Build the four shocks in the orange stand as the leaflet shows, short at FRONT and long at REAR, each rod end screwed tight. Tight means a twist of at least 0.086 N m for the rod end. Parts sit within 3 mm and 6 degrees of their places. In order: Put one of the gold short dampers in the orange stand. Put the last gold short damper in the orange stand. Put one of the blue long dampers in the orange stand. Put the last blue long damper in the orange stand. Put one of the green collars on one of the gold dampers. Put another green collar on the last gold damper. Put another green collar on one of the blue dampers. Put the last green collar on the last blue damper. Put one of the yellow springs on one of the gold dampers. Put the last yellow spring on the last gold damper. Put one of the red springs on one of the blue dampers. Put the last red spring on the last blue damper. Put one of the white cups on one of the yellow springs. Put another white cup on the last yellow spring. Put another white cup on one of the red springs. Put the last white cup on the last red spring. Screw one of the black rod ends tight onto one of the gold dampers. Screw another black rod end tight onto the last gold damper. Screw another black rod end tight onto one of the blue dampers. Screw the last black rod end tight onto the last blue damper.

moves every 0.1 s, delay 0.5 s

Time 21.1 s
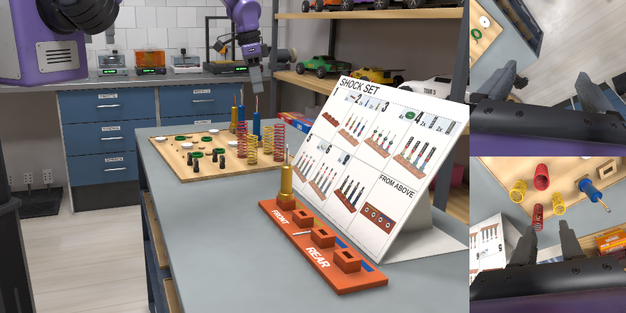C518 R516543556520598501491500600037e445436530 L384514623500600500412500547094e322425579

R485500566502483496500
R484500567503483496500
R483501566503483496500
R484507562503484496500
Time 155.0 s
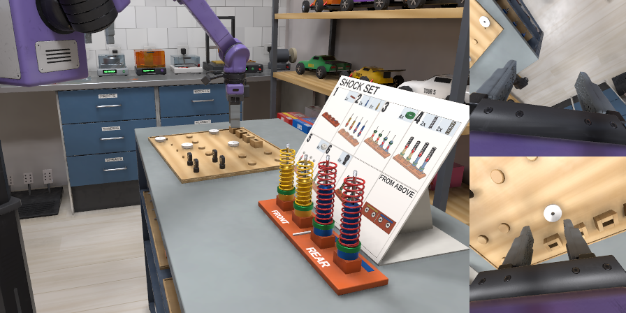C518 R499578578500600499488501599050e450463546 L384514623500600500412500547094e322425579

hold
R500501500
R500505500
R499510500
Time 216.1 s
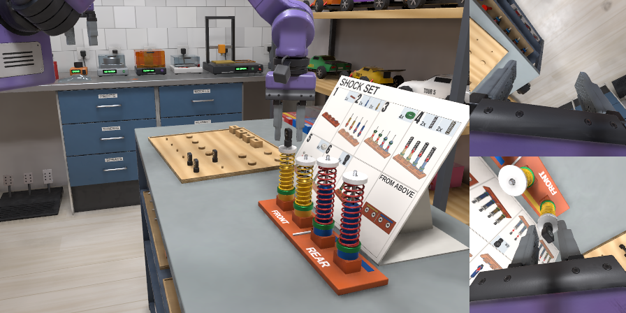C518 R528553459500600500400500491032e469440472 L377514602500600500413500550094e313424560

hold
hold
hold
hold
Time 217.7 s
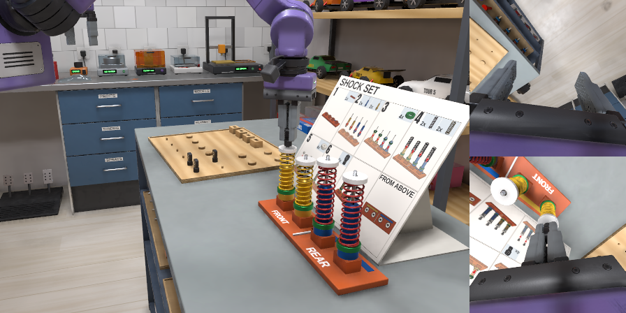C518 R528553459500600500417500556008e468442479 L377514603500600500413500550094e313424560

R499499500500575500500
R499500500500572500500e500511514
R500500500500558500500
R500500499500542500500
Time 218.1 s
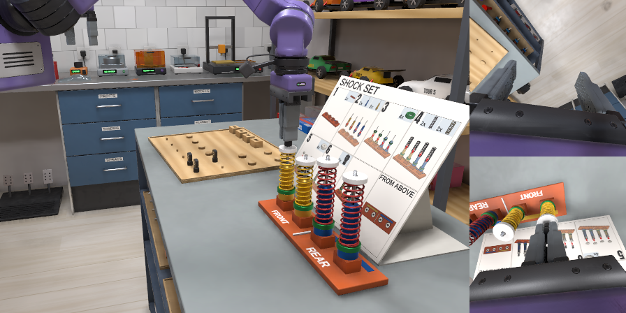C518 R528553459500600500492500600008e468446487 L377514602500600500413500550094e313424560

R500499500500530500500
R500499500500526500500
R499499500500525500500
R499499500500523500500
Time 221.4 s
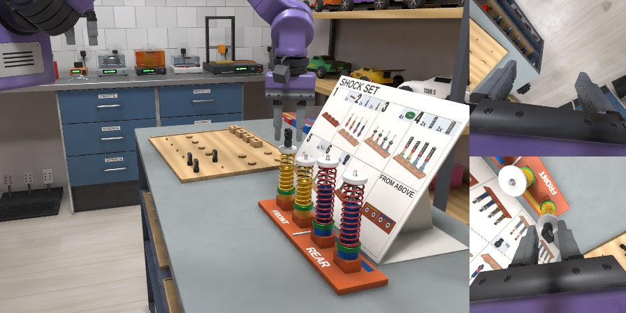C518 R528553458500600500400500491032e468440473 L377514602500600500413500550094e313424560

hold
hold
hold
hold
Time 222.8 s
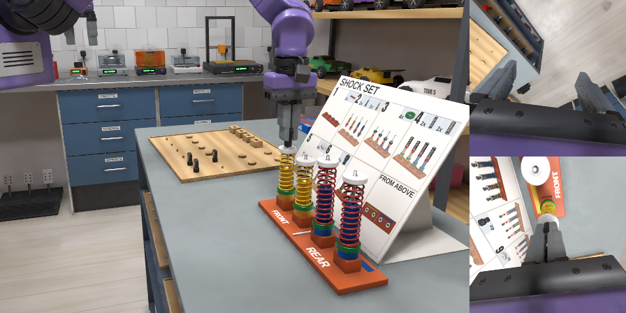C518 R528553459500600500402500483008e468440473 L377514602500600500413500550094e313424560

R499501499500575500500
R499501500500575501500
R499501500500575501500
R500501500500575501500e500513517
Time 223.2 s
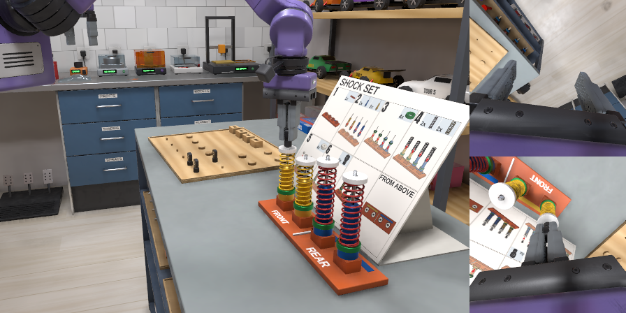C518 R528553459501600500423501564008e468443482 L377514603500600500413500550094e313425560

R500501500500575501500
R499501500500575501500
R499501500500571500500e500511512
R499501500500550500500
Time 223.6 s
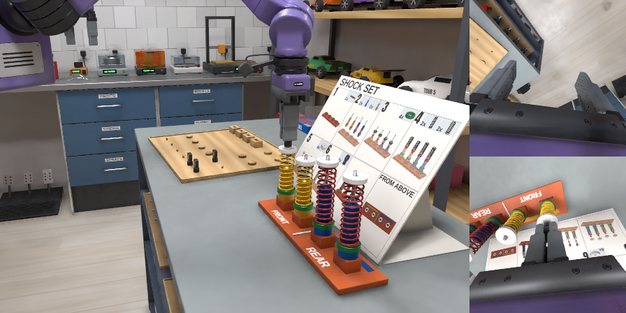C518 R528553458501600500503500600008e468447489 L377514602500600500413500550094e313424560

R500501500500526500500
R500501500
hold
hold
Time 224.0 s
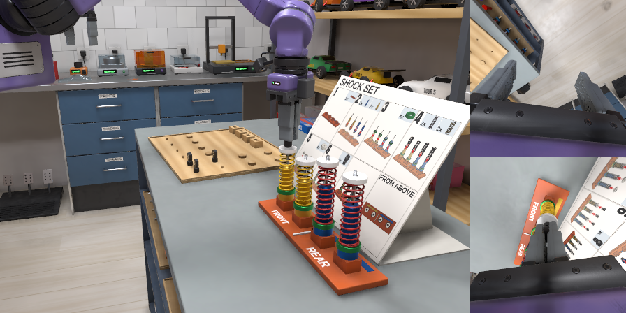C518 R528553458500600500580500560008e468451494 L377514602500600500413500550094e313424560

R500501500500500501524
hold
hold
hold
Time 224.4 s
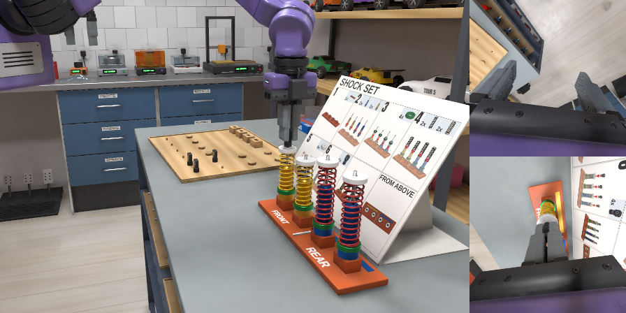C518 R528553459500600499595500531008e468452495 L377514602500600500413500550094e313424560

hold
hold
R500499500500495499500
R500500500500475500500
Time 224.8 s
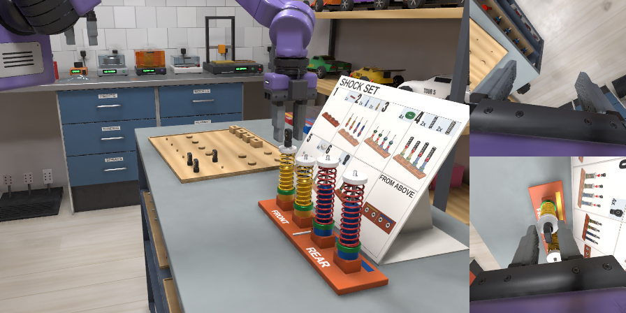C518 R528553459499600499595501530032e468452495 L377514602500600500413500550094e313424560

R500500500500451500500e500494493
R500500500500433500500
R500500500501427500500e501491489
R500499500501425500500
R500500500500425500500
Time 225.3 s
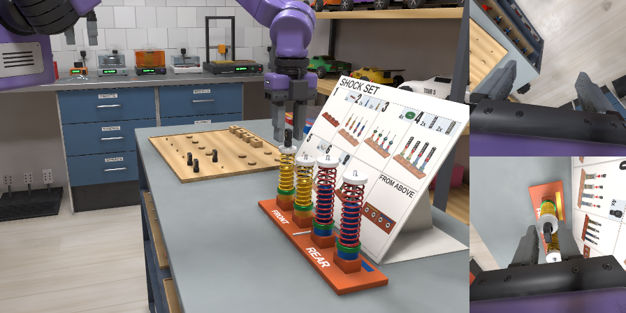C518 R528553459500600499592500538032e468452495 L377514602500600500413500550094e313424560

R500500500500425500500e500489484
R499500500500425500500
R499500500500425500500
R500499500500425499500e500489480
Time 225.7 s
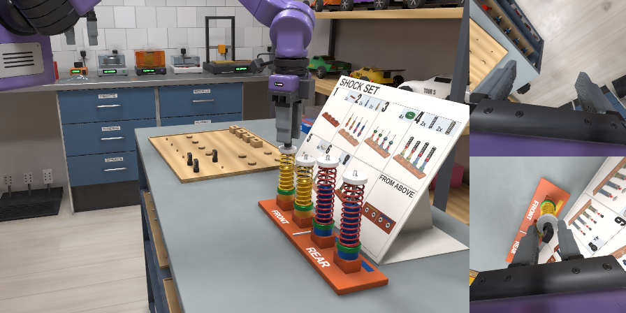C518 R528553459500600500535500594032e468449491 L377514602500600500413500550094e313424560

R500500500500425499500
R500500500500425500500
R499500500500426500500
R500500501500430500500e500492476
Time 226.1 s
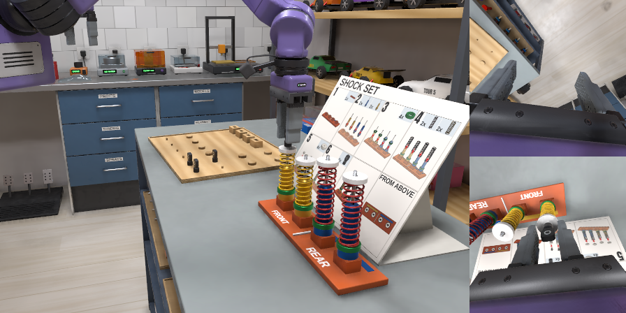C518 R528553458500600500448500586032e468445484 L377514602500600500413500550094e313425560

R500499500500450499500
R500500500500474500468
hold
hold
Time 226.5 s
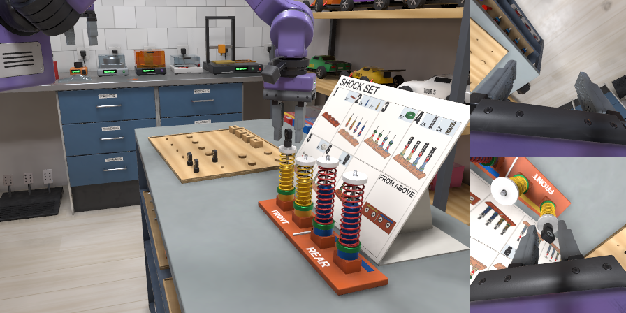C518 R528553459500600500401500513032e469441476 L377514602500600500413500550094e313425560

hold
hold
hold
R500500500500525500500
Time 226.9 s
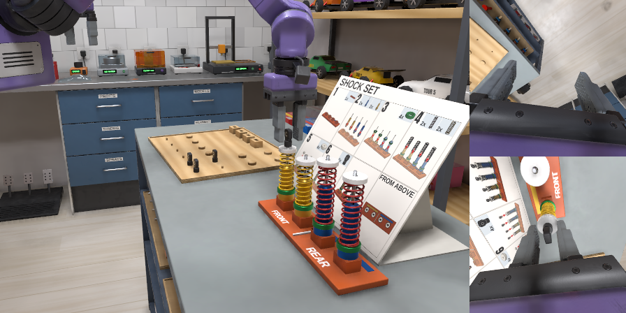C518 R528553458500600500405500469008e469440471 L377514602500600500413500550094e313424560

R500500500500550500500
R500500500500569500500e499508528
R500500500499573500500
R500500500499574500500
R500500500499575500500
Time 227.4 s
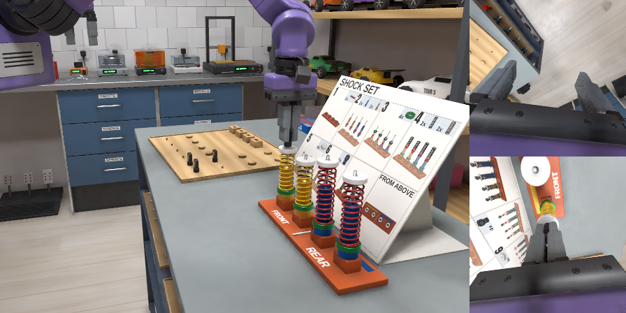C518 R528553458500600500405500470008e469440472 L377514602500600500413500550094e313424560

R500500499500575500500e499512523
R500500499500575500500
R500500500500575500500
R500500500499575501500
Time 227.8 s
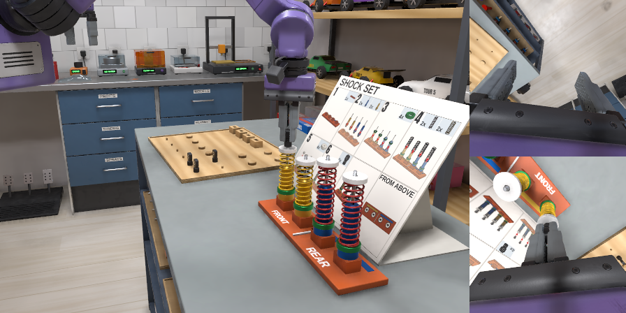C518 R528553459500600500411500546008e468443481 L377514602500600500413500550094e313424560

R500500500499575501500e499512517
R499500500500575500500
R499500500500575500500e499511515
R499500499500570500500
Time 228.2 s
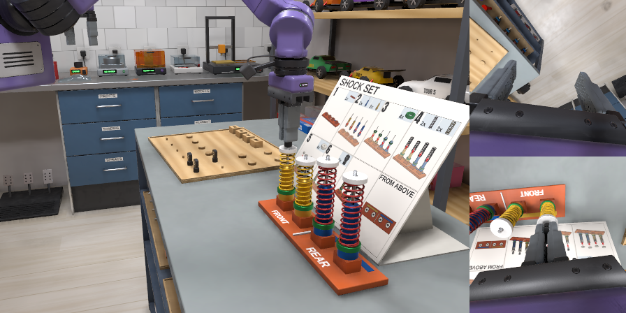C518 R528553458500600500481500598008e468447488 L377514602500600500413500550094e313424560

R499500500500549501500
R500500500500526501500
hold
hold
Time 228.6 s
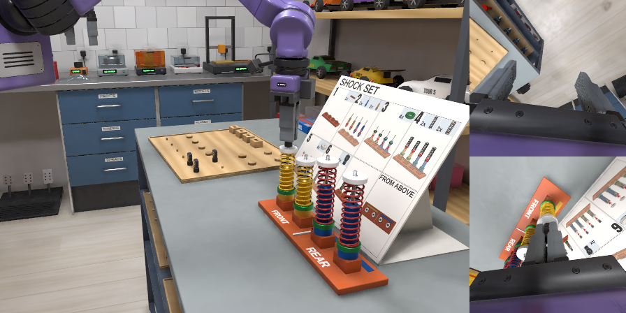C518 R528553459500600500565500576008e468450493 L377514602500600500413500550094e313424560

R499500500500500500500
R499500500500500500524
hold
hold
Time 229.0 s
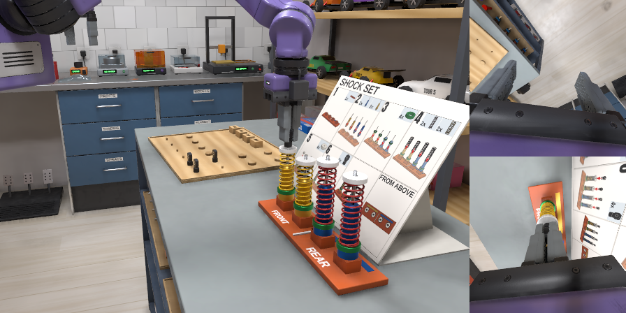C518 R528553459500600500595500531008e468452495 L377514602500600500413500550094e313424560

hold
hold
hold
R500499500500496500500
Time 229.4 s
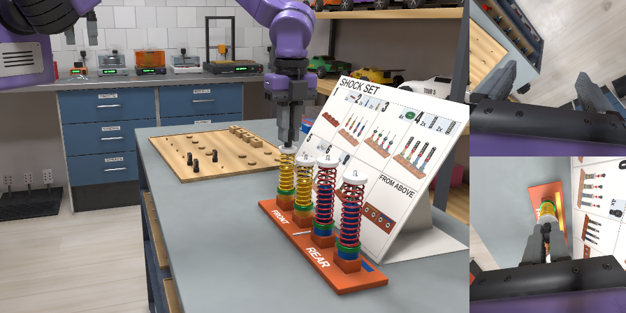C518 R528553459500600500595500531032e468452495 L377514602500600500413500550094e313424560

R500499500500475500500e500499498
R500500500500451500500
R500500500500433500500
R500500499500427500500e501491489
R500500500500425500500
R500500500500425500500
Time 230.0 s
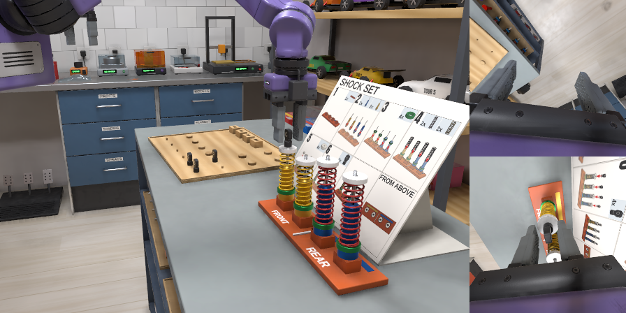C518 R528553459500600500594500533032e468452494 L377514602500600500413500550094e313424560

R500500500500425500500e500490485
R500499500500425500500
R499500500500425500500
R499499500500425500500e500489481
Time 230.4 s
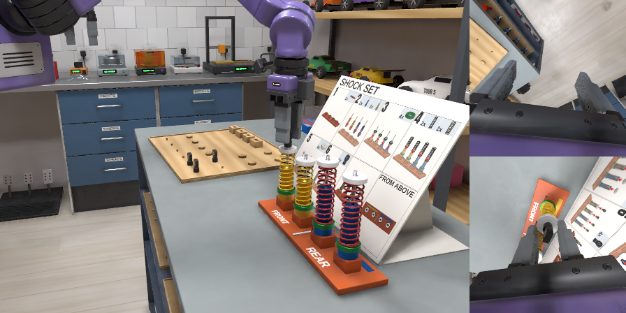C518 R528553458500600500545500589032e468449491 L377514602500600500413500550094e313424560

R499500500500425500500
R500500500500425500500
R500500500500425499500e501490475
R500500501500430499500
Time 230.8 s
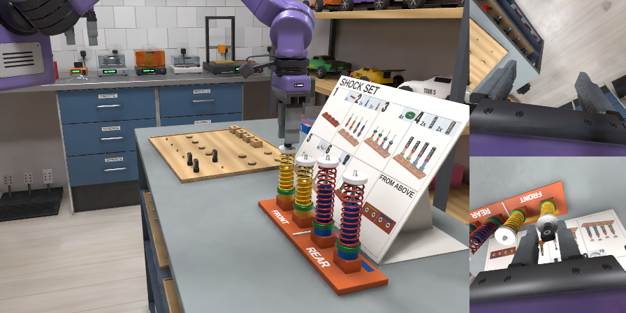C518 R528553458500600500458500591032e468445485 L377514602500600500413500550094e313425560

R500499500500450500500
R500499500500474500468
hold
hold
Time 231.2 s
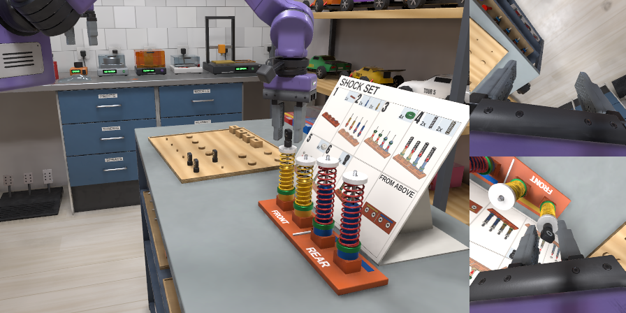C518 R528553458500600500403500524032e469441477 L377514602500600500413500550094e313425560

hold
hold
hold
R500500500500525500500
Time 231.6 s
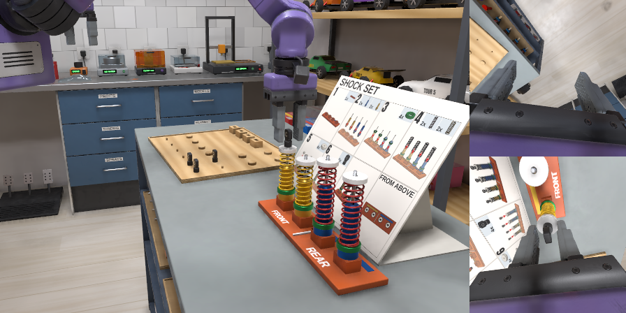C518 R528553458500600500405500469008e469440472 L377514602500600500413500550094e313424560

R500500500500550500500
R500500500500569500500e499509527
R500500500500574500500
R500500500500575500500
R500500500499575500500e499512525
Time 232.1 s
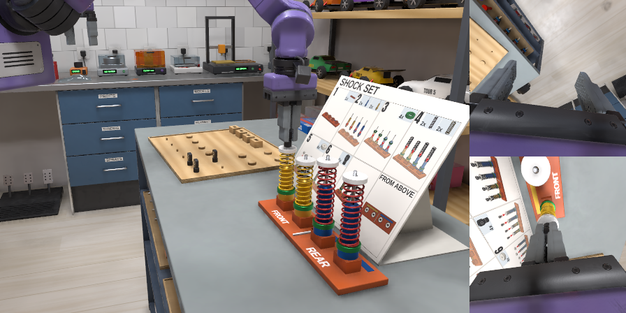C518 R528553458500600500405500470008e469440473 L377514602500600500413500550094e313424560

R500500500499575500500
R500500500500575500500e499513522
R500500500500575500500
R500500499500575500500
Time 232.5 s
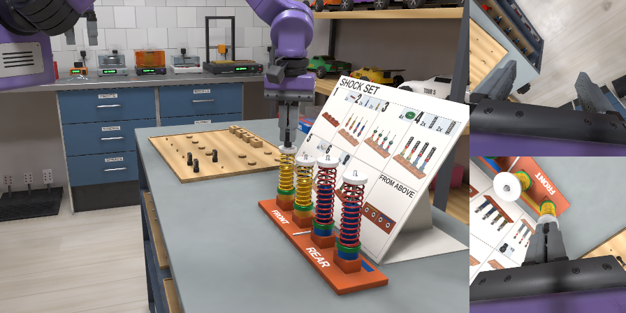C518 R528553458500600500411500546008e468443481 L377514602500600500413500550094e313425560

R500500500500574500500e500511515
R500500500500572500500
R500500500500558500500
R500500500500542500500
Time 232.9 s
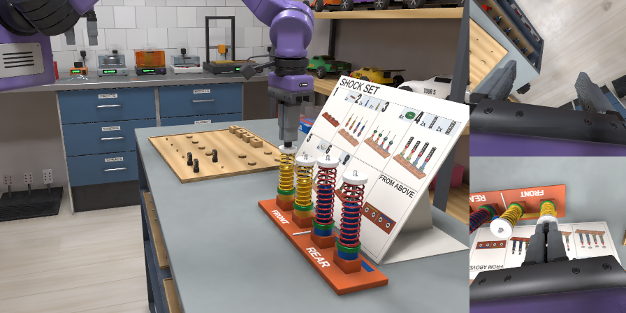C518 R528553459500600500481500598008e468447489 L377514602500600500413500550094e313425560

R500500500500530500500e500506506
R500500500500526500500
R500500500500525500500
R500500500500523500500
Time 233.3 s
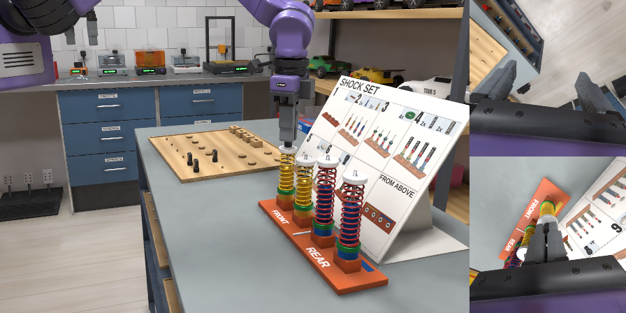C518 R528553459500600500563500578008e468450493 L377514602500600500413500550094e313424560

R499500499500516500500
R499500499500509500500
hold
R500500500
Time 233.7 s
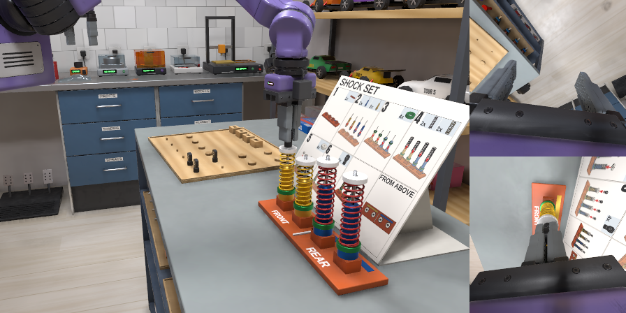C518 R528553459500600500588500548008e468452495 L377514602500600500413500550094e313425560

hold
R500500500500499501524
hold
hold
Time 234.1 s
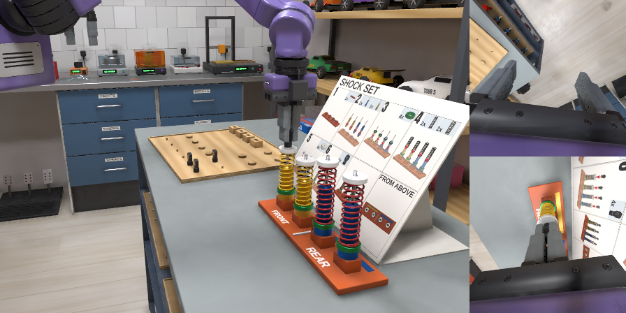C518 R528553459500600500595500531008e468452495 L377514602500600500413500550094e313425560

R500500500500500500500
hold
hold
R500500500500496500500
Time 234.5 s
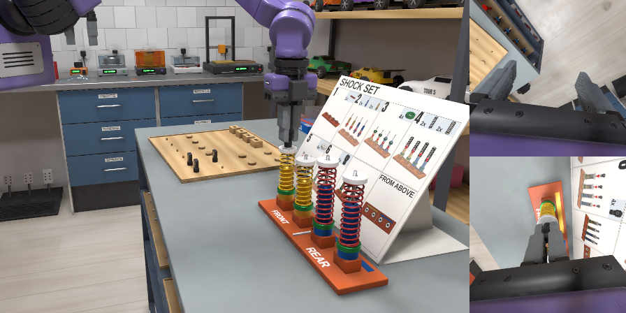C518 R528553459499600500595500531032e468452495 L377514602500600500413500550094e313425560

R500500500500475500500
R500500500500451500500e500495496
R500499500500434499500
R499500500500427500500
R499500500500426500500e500491488
R500500500500425500500
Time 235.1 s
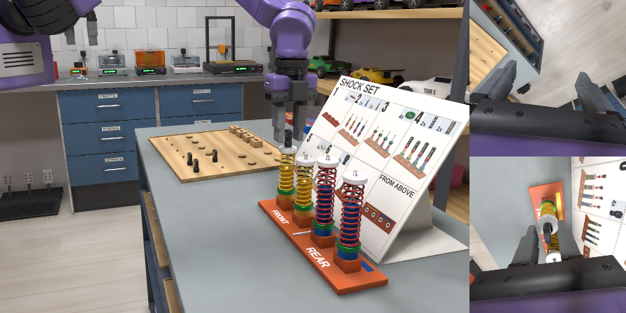C518 R528553459499600500592501538032e468452494 L377514602500600500413500550094e313425560

R500499500500425500500e500491487
R500499500500425500500
R500500500500425500500
R500500500500425500500e501489480
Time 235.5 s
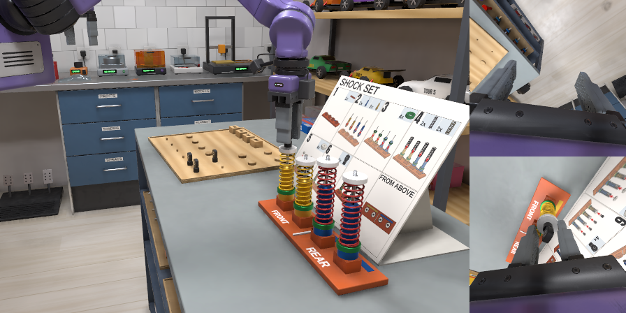C518 R528553459500600500535500594032e468449491 L377514602500600500413500550094e313424560

R500500500500425500500
R500500500500425499500e500490479
R500500500500425499500
R499500500500429500500
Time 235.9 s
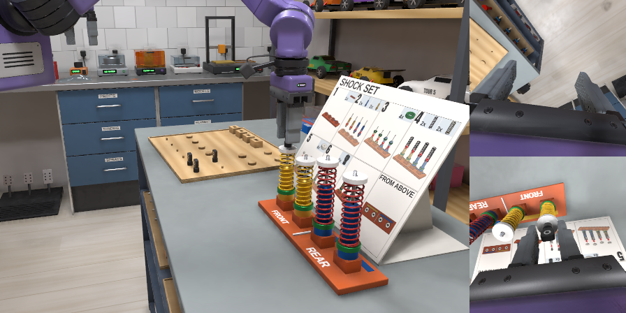C518 R528553458500600500449500586032e468445485 L377514602500600500413500550094e313425560

R499499500500450500500
R500499500500474500468
hold
hold
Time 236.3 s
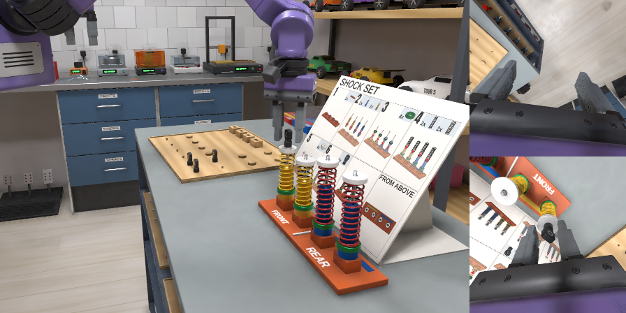C518 R528553458500600500401500513032e469442478 L377514602500600500413500550094e313425560

hold
hold
hold
R500500500500525500500
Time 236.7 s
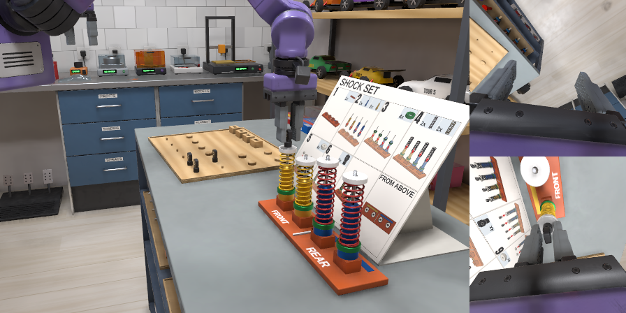C518 R528553458500600500405500469008e469440472 L377514602500600500413500550094e313425560

R500500500500550500500e500506521
R500500500500569500500
R500500500500574500500
R500500500500575500500e499512526
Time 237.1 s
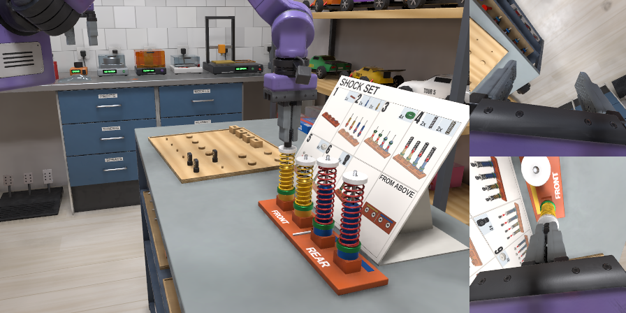C518 R528553458500600500405500469008e469440472 L377514602500600500413500550094e313425560

R500500500500575500500
R500500500500575500500
R500500500499575500500
R500500500499575500500e499512519
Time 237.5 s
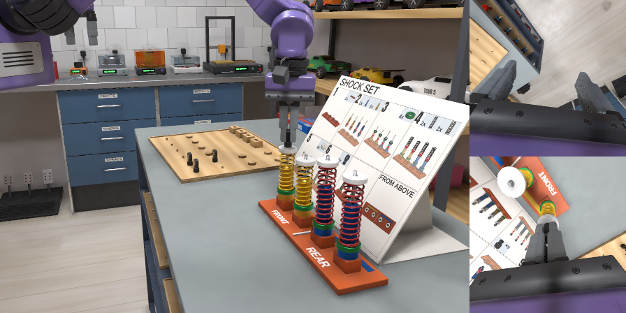C518 R528553458500600500407500536008e469442480 L377514602500600500413500550094e313424560

R500500500500575500500
R500500500500575500500e500513516
R500500500500572500500
R500500499500558500500
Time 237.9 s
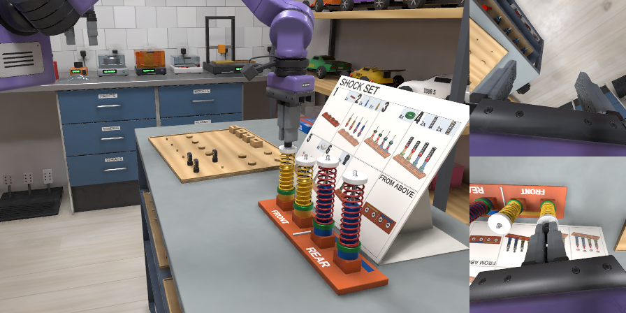C518 R528553459500600500470500595008e468446487 L377514602500600500413500550094e313425560

R500500500500542500500
R500500500500530500500e500505506
R500500500500526500500
R500500499500525500500
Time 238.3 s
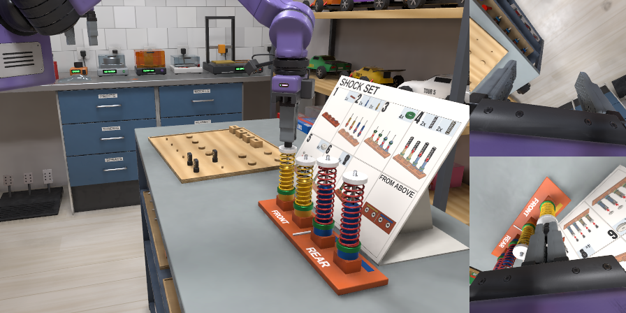C518 R528553459500600500555500583008e468450493 L377514602500600500413500550094e313425560

R499500500500523500500
R499500500500516500500
hold
hold
